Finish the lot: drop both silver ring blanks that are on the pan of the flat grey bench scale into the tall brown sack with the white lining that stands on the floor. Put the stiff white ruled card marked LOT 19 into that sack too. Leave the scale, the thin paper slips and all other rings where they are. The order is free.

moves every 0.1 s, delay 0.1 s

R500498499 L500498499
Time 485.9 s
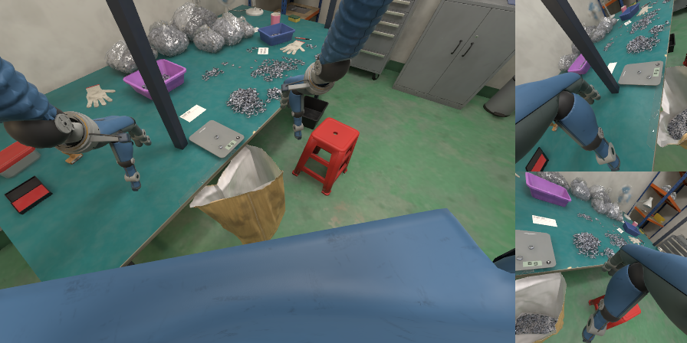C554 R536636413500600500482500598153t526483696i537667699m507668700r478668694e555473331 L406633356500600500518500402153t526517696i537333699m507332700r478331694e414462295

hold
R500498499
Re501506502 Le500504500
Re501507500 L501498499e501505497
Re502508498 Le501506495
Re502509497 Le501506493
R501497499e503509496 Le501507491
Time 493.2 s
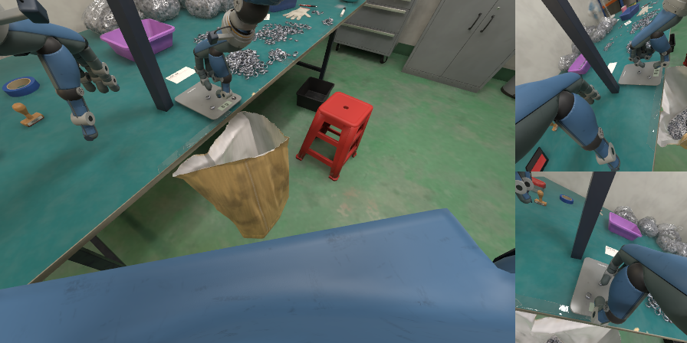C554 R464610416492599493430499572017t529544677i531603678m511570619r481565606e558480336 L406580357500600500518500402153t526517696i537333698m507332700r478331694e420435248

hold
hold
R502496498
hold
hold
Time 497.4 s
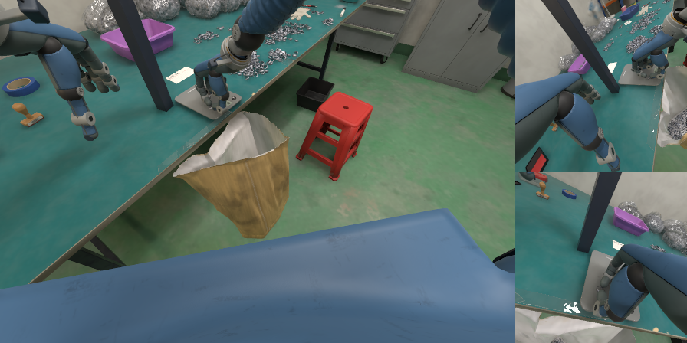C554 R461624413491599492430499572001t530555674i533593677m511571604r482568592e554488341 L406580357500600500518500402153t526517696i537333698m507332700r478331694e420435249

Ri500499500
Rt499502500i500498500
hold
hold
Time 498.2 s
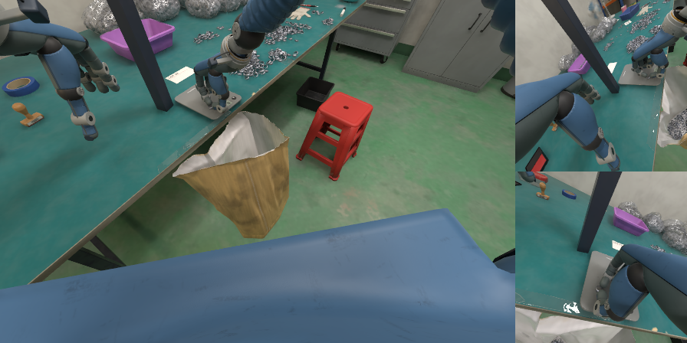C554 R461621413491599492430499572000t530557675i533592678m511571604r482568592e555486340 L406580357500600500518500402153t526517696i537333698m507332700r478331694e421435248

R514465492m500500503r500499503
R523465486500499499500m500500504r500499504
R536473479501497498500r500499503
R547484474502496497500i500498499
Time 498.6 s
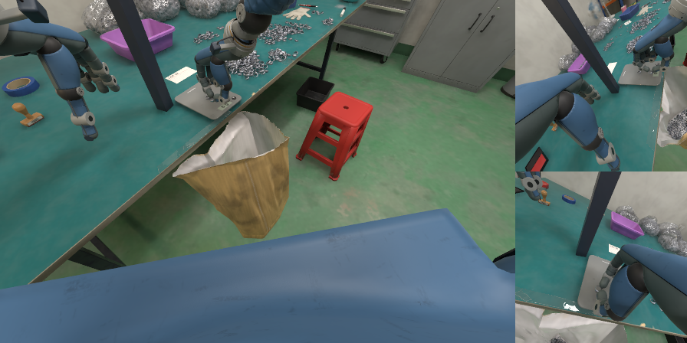C554 R468610409491599494430498571000t530557675i533592678m511571608r482567596e561476334 L407580356500600500518500402153t526517696i537333698m507332700r478331694e420435248

R554495470503495496500t500502499r500500499
R556501468503495495500i500497499m500500499
R554507468502495495500t501503499m500500498r500501498
R551515470502495495500m500500497r500501498
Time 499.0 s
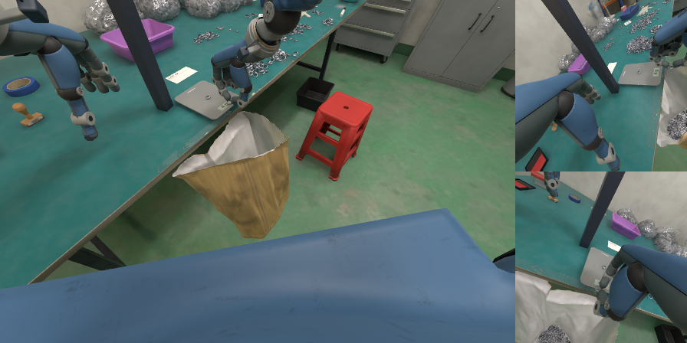C554 R486610400495600499426497568000t530557675i533592678m511571607r482567595e572468328 L406580357500600500518500402153t526517696i537333698m507332700r478331694e420435249

R543525476501496495500r500501498
R534534481500496496500
R524540486
R516542490
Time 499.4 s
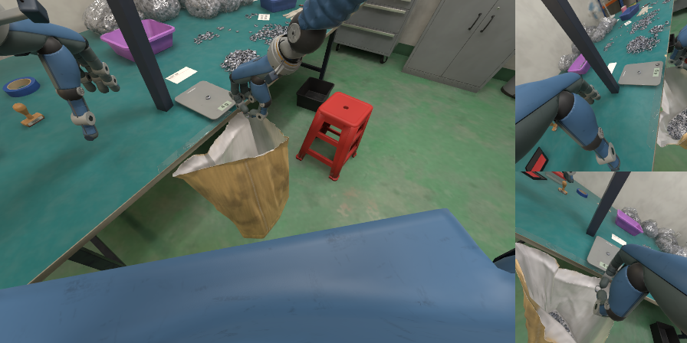C554 R498620393499600500424499564000t530557675i533592678m511571605r482568593e578469330 L406580357500600500518500402153t526517696i537333698m507332700r478331694e420435249

R510537494t500502500
R506531495i500498499m500500501r500499501
R504519497500500499500m500500502r500499502
R502508498t500503499i500497499
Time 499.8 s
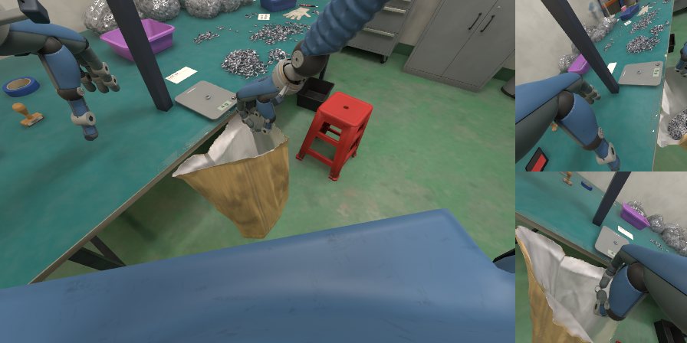C554 R501631391499600499423500564000t530557676i533591678m511571606r482567594e577475334 L406580357500600500518500402153t526517696i537333698m507332700r478331694e420435249

hold
Rm500500499r500500499
Rt500502499i500498499m500500501r499500500
Rm500500502r500500501
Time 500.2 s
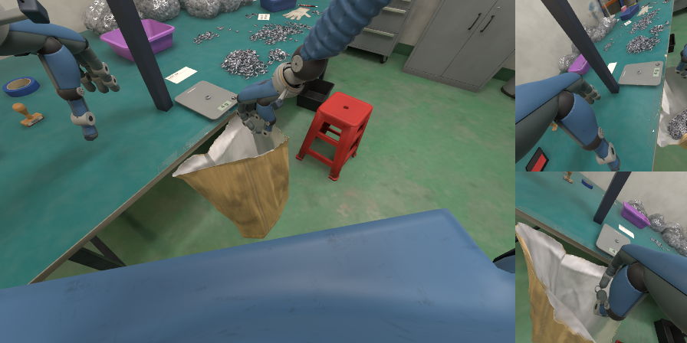C554 R501632391500600500423500564000t530557676i533591679m511571606r481567594e576475335 L406580357500600500518500402153t526517696i537333698m507332700r478331694e420435249

Rr500499502
Rm500500502r500499502
R500499499
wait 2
R500499500t500501500i500499500
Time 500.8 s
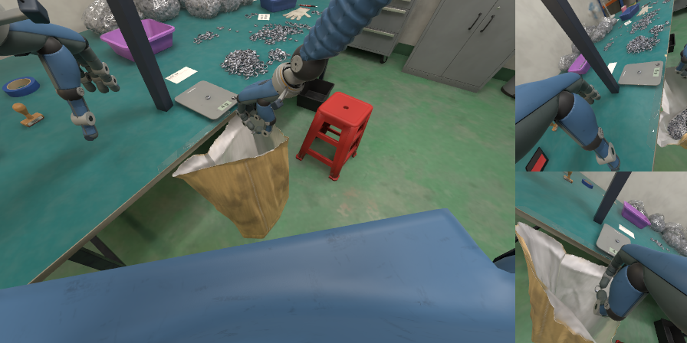C554 R501632391500600500423500564000t530557676i533592679m511570609r481566597e576475335 L406580357500600500518500402153t526517696i537333698m507332700r478331694e420435249

Rt500499500i500499500
Rt500498500i500502500
Rt500497500i500503500
Rt500494500i499507500m500500502r500500501
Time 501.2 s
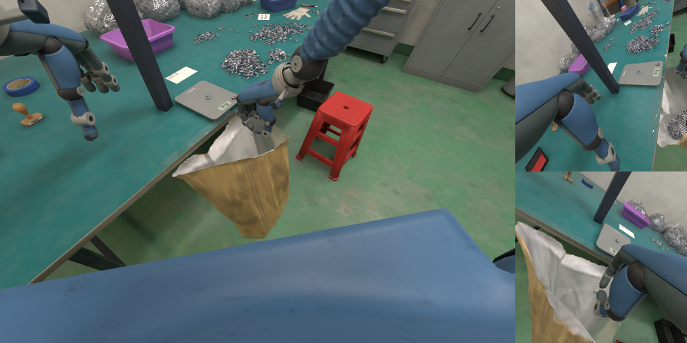C554 R501632392500600500423500564001t530555676i533593679m511571609r481566597e576475335 L406580357500600500518500402153t526517696i537333698m507332700r478331694e420435249

Rt500491500i499511500m500499505r500499505
Ri499509500m500498506r500499507
Rm500500507r500499507
hold
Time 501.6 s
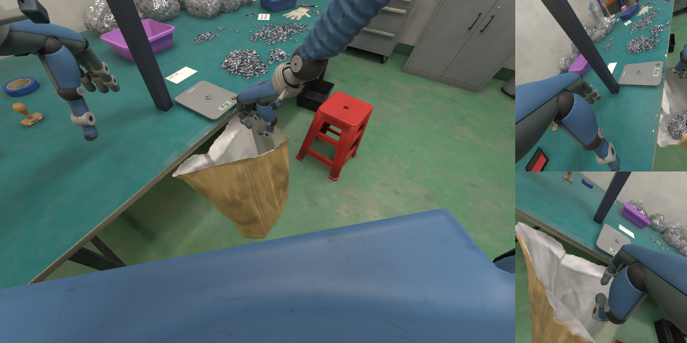C554 R501632392500600500423500564013t530547676i532604679m511569616r481565604e576475335 L406580357500600500518500402153t526517696i537333698m507332700r478331694e420435249

Rm500501503
Rm500500502r500500501
hold
hold
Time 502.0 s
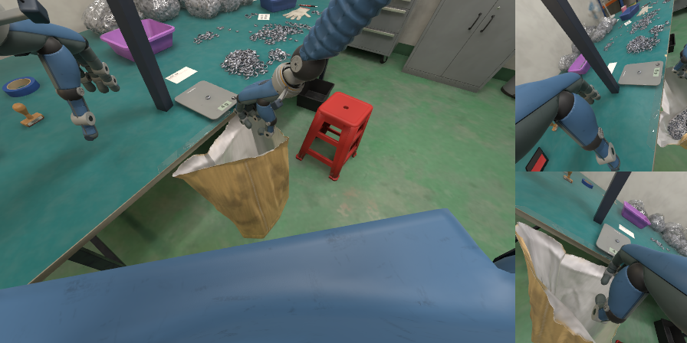C554 R501632392500600500423500564014t530546676i531604679m511570619r481565606e576475335 L406580357500600500518500402153t526517696i537333698m507332700r478331694e420435249

hold
hold
R498487500
R496474502500500501500
R492458507
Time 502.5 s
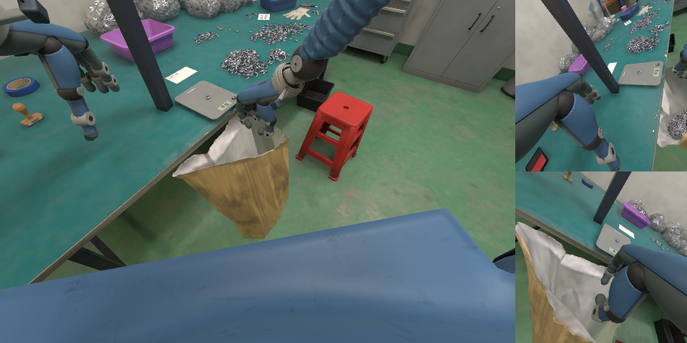C554 R501631392500600500423500564014t530546676i531604679m511570620r481565606e576474333 L406580357500600500518500402153t526517696i537333698m507332700r478331694e420435249

R488449511499499501500
R480448519498499501500
R472453526498499502500
R463465533498499502500
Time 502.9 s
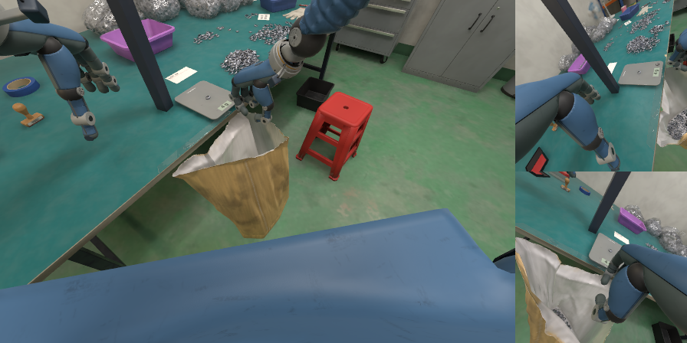C554 R496615396499600499423500564014t530546676i531604679m511570620r481565606e579469330 L406580357500600500518500402153t526517696i537333698m507332700r478331694e420435249

R458477538498498503500
R455488541
R454494543499499503500
R453497543499499504500
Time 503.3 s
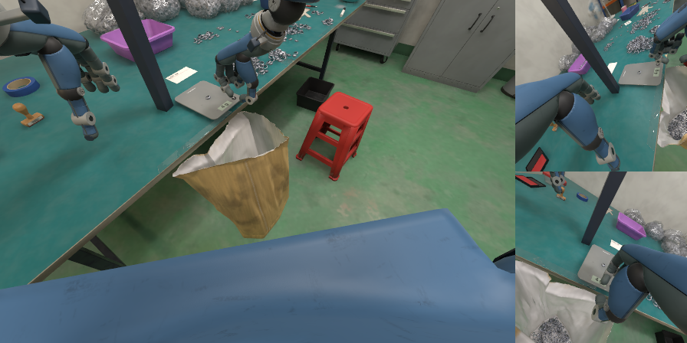C554 R482608409498600494421502562014t530546676i531604679m511570620r481565606e574477336 L406580357500600500518500402153t526517696i537333698m507332700r478331694e421435249

R453499543
R455499542500499504500
R458499539501500504500
R466499532
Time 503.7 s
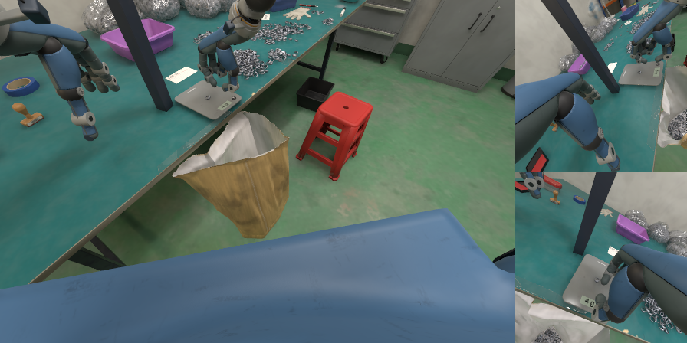C554 R466608423496599491420503560014t530546676i531604679m511570620r481565606e563492344 L406580357500600500518500402153t526517696i537333698m507332700r478331694e421434248

R474499524502500503500
R485499514
hold
hold
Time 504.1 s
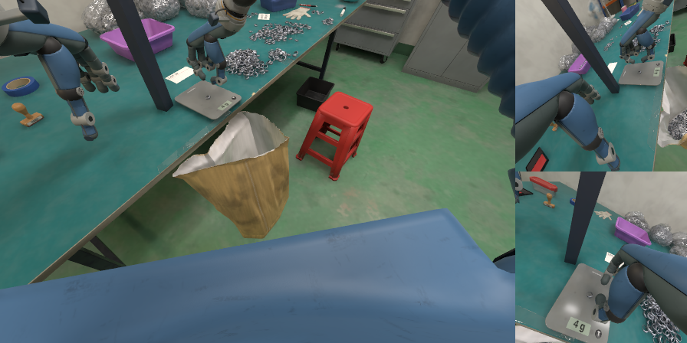C554 R457608431495599490420502560014t530546676i531604679m511570620r481565606e557500347 L406580356500600500518500402153t526517696i537333698m507332700r478331694e421434248

R501499499502501502500
hold
hold
hold
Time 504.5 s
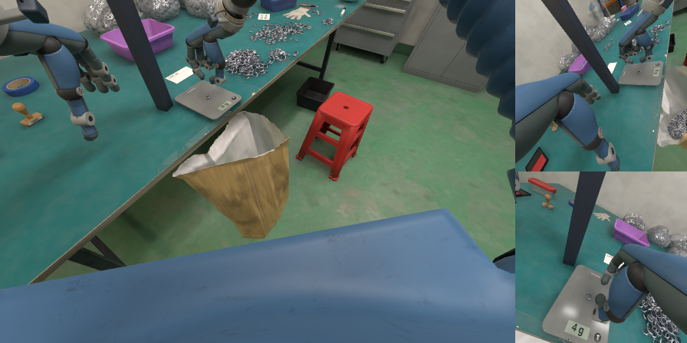C554 R457608431493599492420499560014t530546676i531604679m511570620r481565606e558499347 L406580356500600500518500402153t526517696i537333698m507332700r478331694e420435248

hold
hold
R502498499
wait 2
R499509495
R496519491499500501500
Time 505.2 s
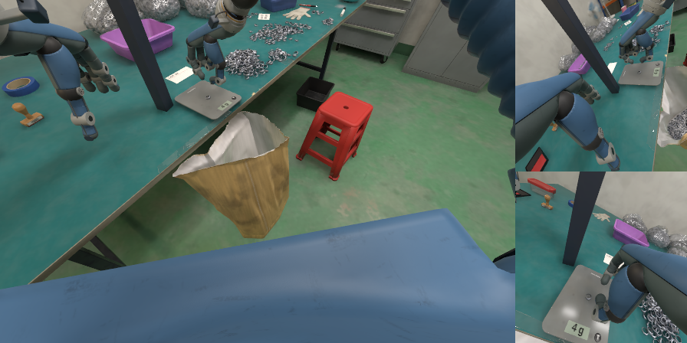C554 R457608431493599492420499560014t530546676i531604679m511570620r481565606e558499347 L407580356500600500518500402153t526517696i537333698m507332700r478331694e420435248

R495528489
R496529491499500501500
R498525494
R499520496
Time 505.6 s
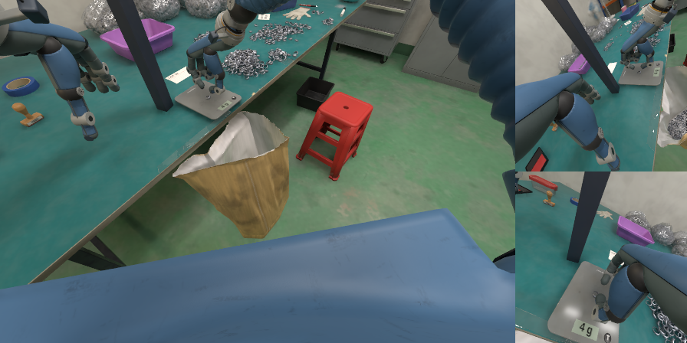C554 R455618428492599491420499560014t530546676i531604679m511570620r481565606e557504348 L406580356500600500518500402153t526517696i537333698m507332700r478331694e421435248

R500517497
R501515498
R501510499
hold
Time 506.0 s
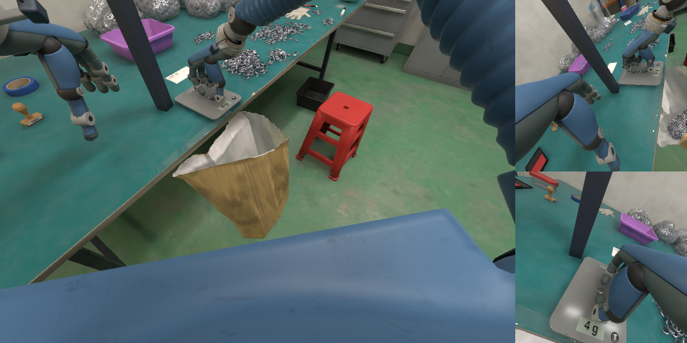C554 R455623428492599491420499560014t530546676i532604678m511570620r481565606e557507349 L407580356500600500518500402153t526517696i537333698m507332700r478331694e421434248

hold
hold
Rt500504500i500495500
hold
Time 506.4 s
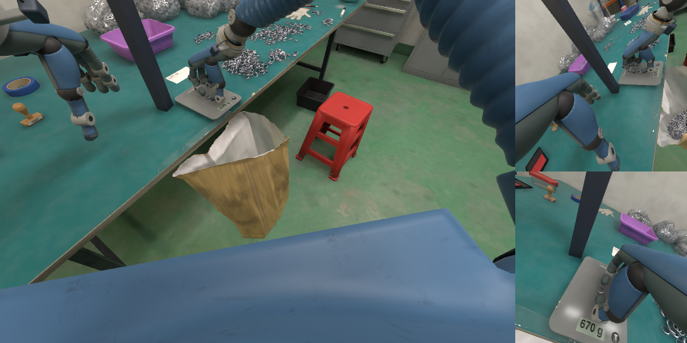C554 R455623428492599491420499560013t530547676i532603678m511570620r481565606e557507350 L406580357500600500518500402153t526517696i537333698m507332700r478331694e420435248

hold
Rt499502501i500496501
Ri500496501
Rt500502501i501496501
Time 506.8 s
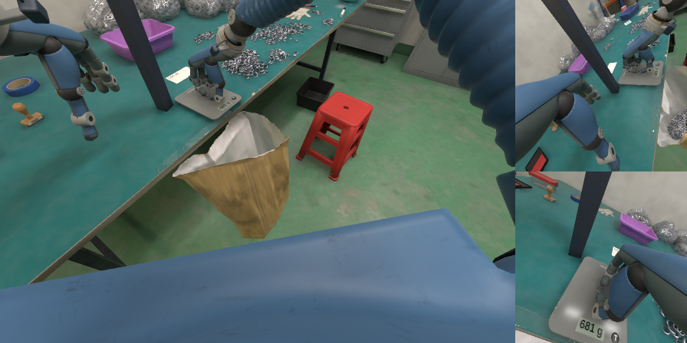C554 R455623429492599491420499560006t530551676i532597678m511570620r481565606e557507350 L406580357500600500518500402153t526517696i537333698m507332700r478331694e420435248

Rt500503500i501495500
Rt500504500i501495500
Rt500504500i500495500
Rt500499500i499500500
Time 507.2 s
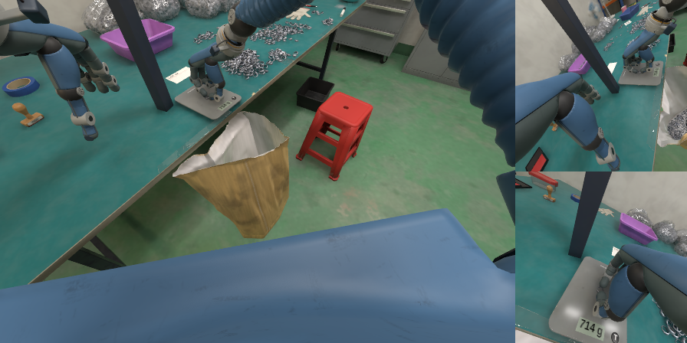C554 R455623429492599491420499561001t530553676i533592679m511570620r481565606e557507350 L406580357500600500518500402153t526517696i537333698m507332700r478331694e420435248

Rt500501499i500498499m500500498r500500498
Rt500502499m500499495r500500495
Rt500503499i500497499m500499495
Rm500500495r500500495
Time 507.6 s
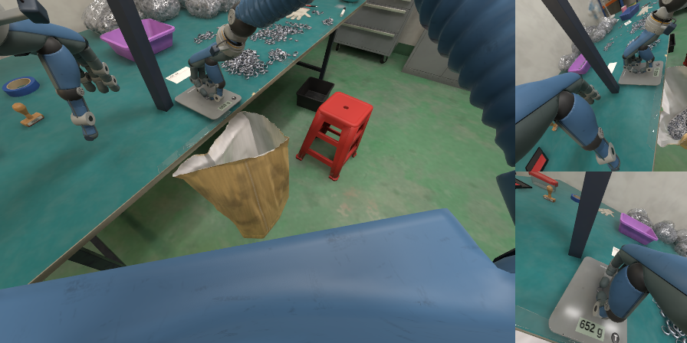C554 R455623428492599491420499560001t529553675i533592678m511569615r481565602e557507350 L406580357500600500518500402153t526517696i537333698m507332700r478331694e421435248

Rm500500495r500501495
Rm500500495r500501495
Rm500500495r500501496
Rm500500495r500501496
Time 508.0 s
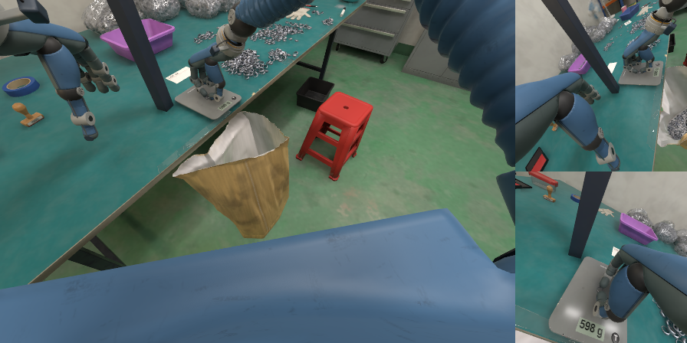C554 R455623428492599491420499560001t529553675i533592678m511569609r481566596e557507350 L406580357500600500518500402153t526517696i537333698m507332700r478331694e421435248

hold
Rm500502497r500502498
hold
hold
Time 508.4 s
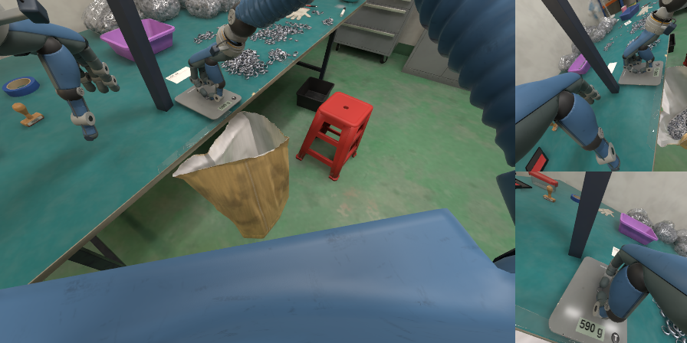C554 R455623428492599491420499560002t529553675i533592678m511571604r481568592e557507350 L406580357500600500518500402153t526517696i537333698m507332700r478331694e421435248

R502495498
R502488497
R504479495
R508471493
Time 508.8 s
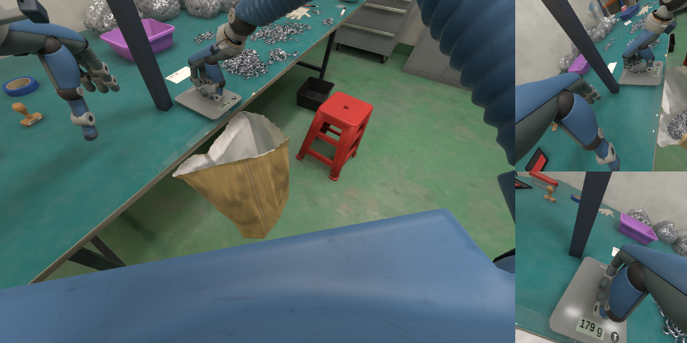C554 R455621428492599491420499560002t529553675i533592678m511571604r481568592e557505349 L407580356500600500518500402153t526517696i537333698m507332700r478331694e421434248

R518469485501499500500t501503500
R529472477501497499500i501496499
R541482468502495499500
R548492462502493499500t500503499
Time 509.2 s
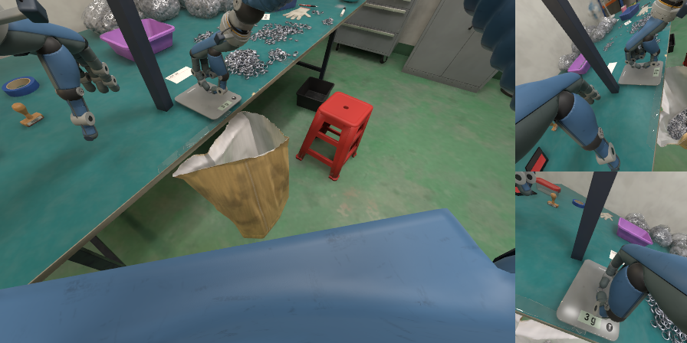C554 R463612422492599493419498559002t530554676i533592679m511571604r481568592e566493345 L407580356500600500518500402153t526517696i537333698m507332700r478331694e420435248

R552499458502492498500
R552502456502491498500
R552502456502491497500
R552503457502491497500
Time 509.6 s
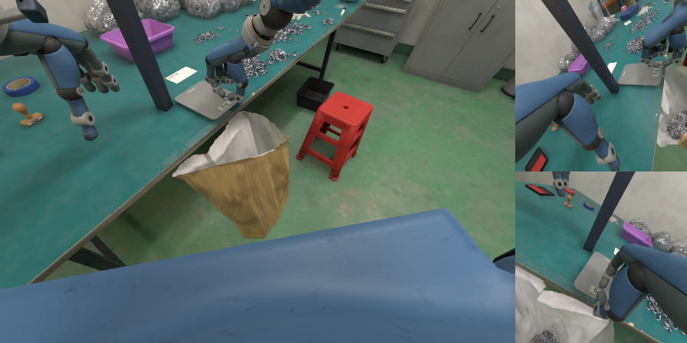C554 R480612408494600498414495551002t529554676i533592679m511571604r481568592e583484340 L406580356500600500518500402153t526517696i537333698m507332700r478331694e420435248

R550502458502491497500
R548502461501492497500
R540502467500493498500
R531502475500495498500
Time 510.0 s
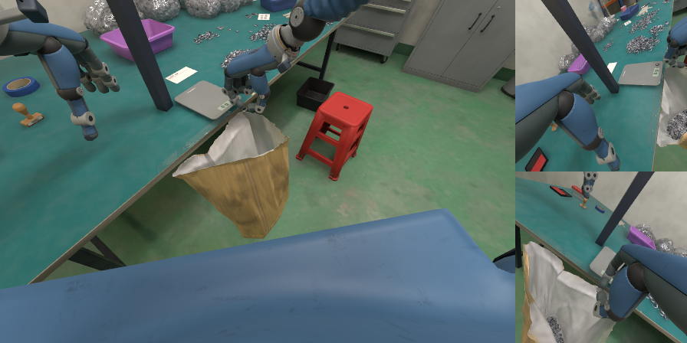C554 R496613396495600503410494543002t529554676i533592679m511571604r481568592e598479334 L406580357500600500518500402153t526517696i537333698m507332700r478331694e420435249

R519501484
R509500492498498498500
hold
hold
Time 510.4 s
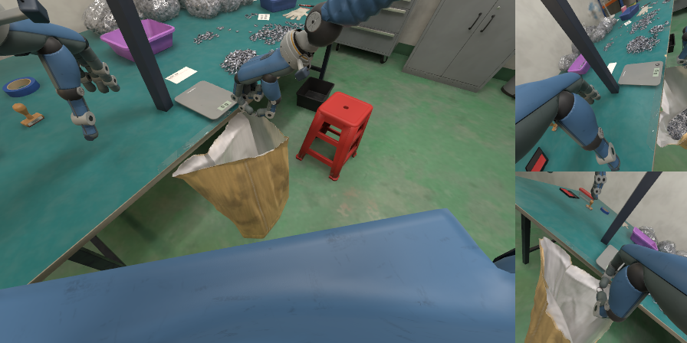C554 R500614392496600502409495541002t529554676i533592679m511571604r481568592e603479333 L406580357500600500518500402153t526517696i537333698m507332700r478331694e420435249

Rt501502499i500497498m500500501r500499501
Rm500499503r500499503
Rm500499504r500499503
Rr500499503
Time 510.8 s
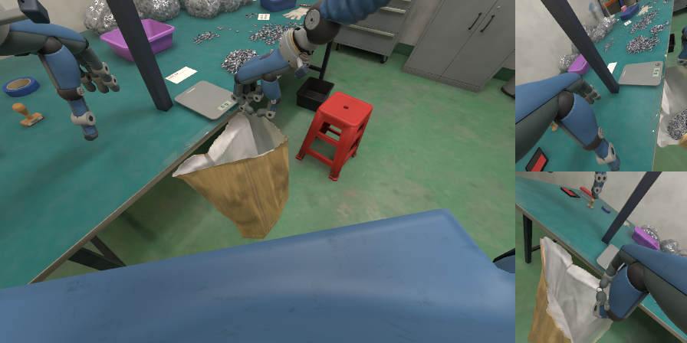C554 R501614392497600501409497541001t530553676i533591679m511570607r481567595e603479333 L406580357500600500518500402153t526517696i537333698m507332700r478331694e420435249

R499499499m500500502
hold
hold
R499499499
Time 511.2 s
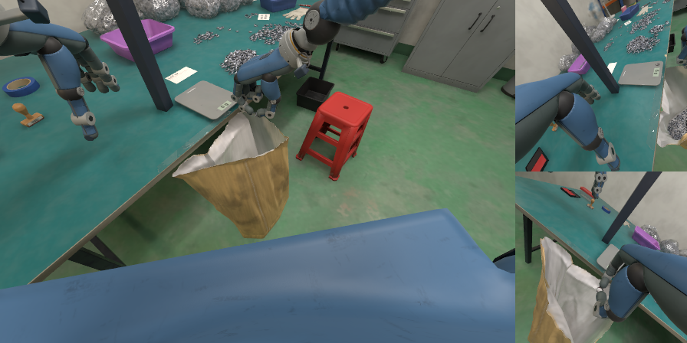C554 R500614392497600501409497541001t530553676i533592679m511570609r481566597e603479333 L406580357500600500518500402153t526517696i537333698m507332700r478331694e420435249

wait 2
R500500499 L500501499
R500506499e501514504 L500507499e499510507
R500515499e501523504 L500516499e499519507
R501526499e500532505 L500525499e499527508
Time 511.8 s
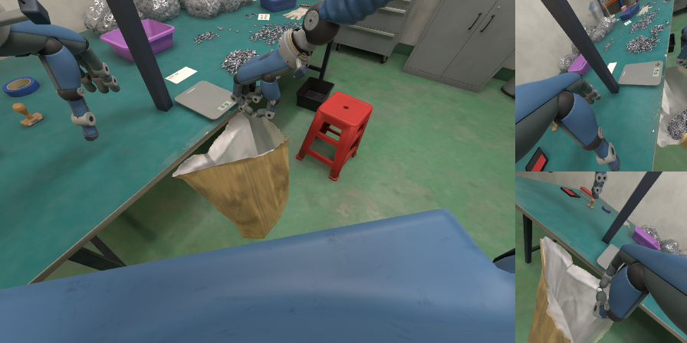C554 R500614392497600501409497541001t530553676i533592679m511570609r481566597e602481333 L406580357500600500518500402153t526517696i537333698m507332700r478331694e420436249

R501531499e500535505 L500530499e498530510
R500530499e499534505 L500529499e498530509
R500527499e500533504 L501527499e498529508
R500524499e500531503 L501524499e499528506
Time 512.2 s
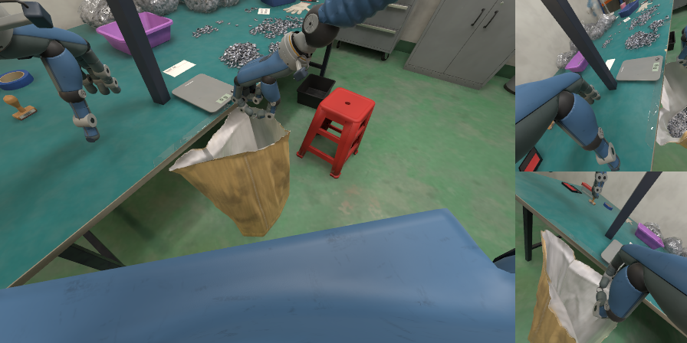C554 R500616392497600501409497541001t530553676i533592679m511570609r481566597e602482334 L406582357500600500518500402153t526517696i537333698m507332700r478331694e420436250

R500523499e500530503 L501524499e499528506
R500522499e500530502 L500522499e499528504
R500517499e500526501 L500517499e499526501
Re501518501
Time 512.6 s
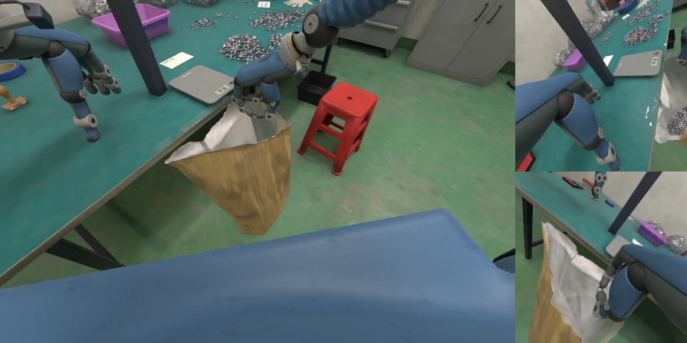C554 R500615392497600501409497541001t530553676i533592679m511570609r481566597e602481334 L406581357500600500518500402153t526517696i537333698m507332700r478331694e420436250

hold
hold
hold
hold
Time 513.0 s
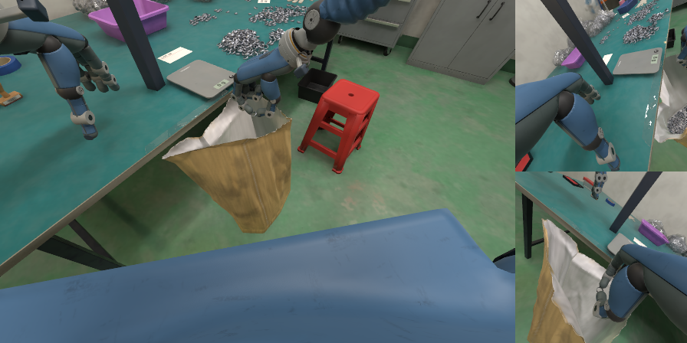C554 R500614392497600501409496541001t530553676i533592679m511570609r481566597e603480333 L406580357500600500518500402153t526517696i537333698m507332700r478331694e420435249

L500500499
Rt500502500m500500501r500500501
Rt500501500i500499500
Rt500499500i500501500m500500499r500500499
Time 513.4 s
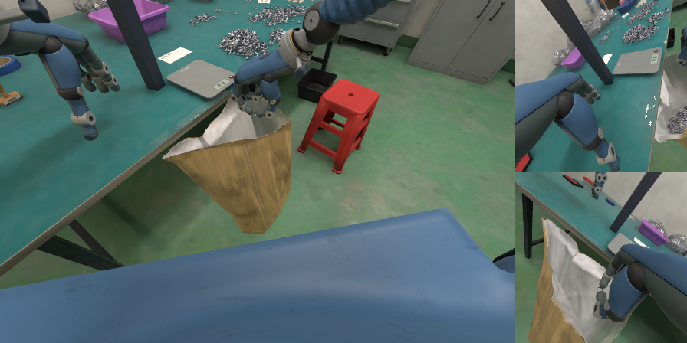C554 R500614392497600501409497541001t530553676i533591679m511570609r481566597e603480333 L406580357500600500518500402153t526517696i537333698m507332700r478331694e420435249

Rt500498500i500502500m500500499r500500499
Rt500497500i500503500
Rt500496500i499505500m500500501r500500501
Rt500493500i499510500m500500506r500499505
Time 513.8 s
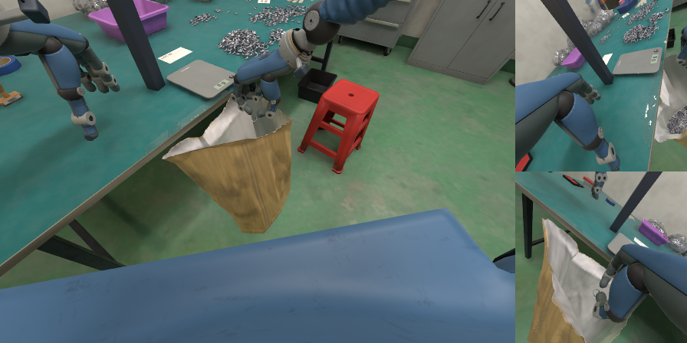C554 R500614392497600501409497541005t530551676i533594679m511570608r481566596e603480333 L406580357500600500518500402153t526517696i537333698m507332700r478331694e420435249

Rt500496500m500500508r500499507
Rm499500508r500499507
hold
Rm500500503r500500503
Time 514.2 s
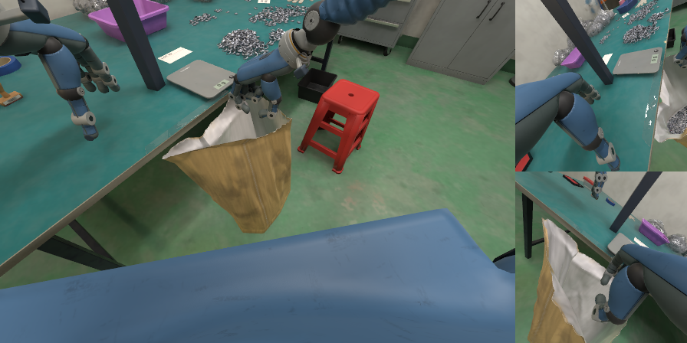C554 R500614392497600501409497541014t530546676i532603679m511570617r481565604e603480333 L406580357500600500518500402153t526517696i537333698m507332700r478331694e420435249

hold
Rm500500501
hold
hold
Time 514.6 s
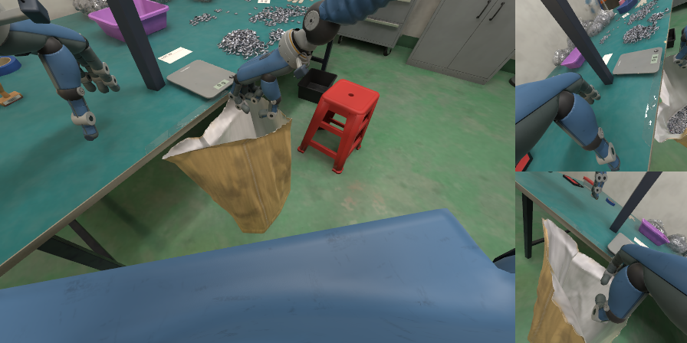C554 R500614392497600501409497541014t530546676i532604679m511570619r481565606e603480333 L406580357500600500518500402153t526517696i537333698m507332700r478331694e420435249

hold
R499485500501501502500t500495500i499505499
R499471502501503504500t499490505i496514509
R498452504502505506500t499487515i496514518
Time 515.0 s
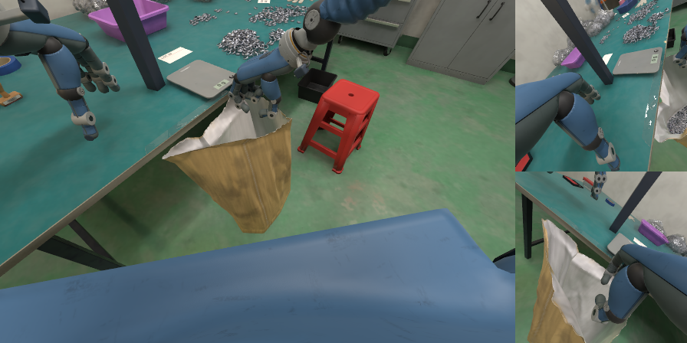C554 R500611392495600502409495542022t529541677i530610682m511570619r481565606e604478332 L406580357500600500518500402153t526517696i537333698m507332700r478331694e420435249

R497441506502506507500t497485519i497509515
R492436509502508509500t498491513
R486437515502509510500t498494506i499503503
R476446522502510512500t500499501
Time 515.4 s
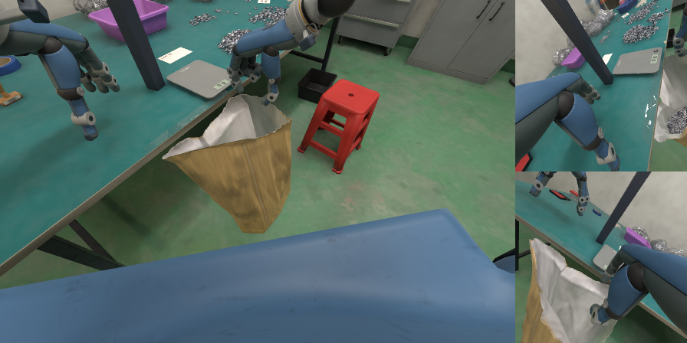C554 R497591396485599505414485549042t527527697i527621697m511570619r481565606e609471324 L406580357500600500518500402153t526517696i537333698m507332700r478331694e420435249

R466459530503510512500t500499500
R457475536503510513500t500501499
R451489540503510512500t500501500
R449498541503510513500t500500501
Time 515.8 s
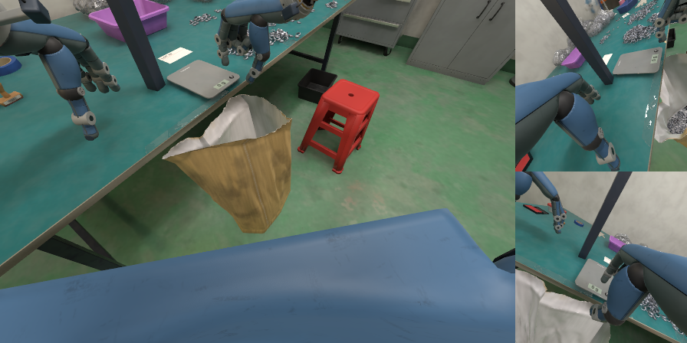C554 R484580407473596510423473558043t526527696i526623699m511570619r481565606e604471327 L406580357500600500518500402153t526517696i537333698m507332700r478331694e420435249

R447502541504511513500t500499500
R448503541505511513500
R447503541505511513500
R447503541505510513500
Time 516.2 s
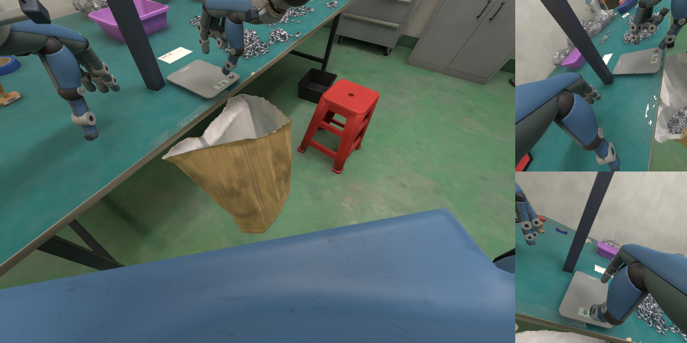C554 R466581422462591516435461566044t526526697i526623699m511570619r481565606e590478335 L406580357500600500518500402153t526517696i537333698m507332700r478331694e421435249

R447504541505510513500t500501500
R447504541505511513500
R448504541505511513500
R448504540505511513500
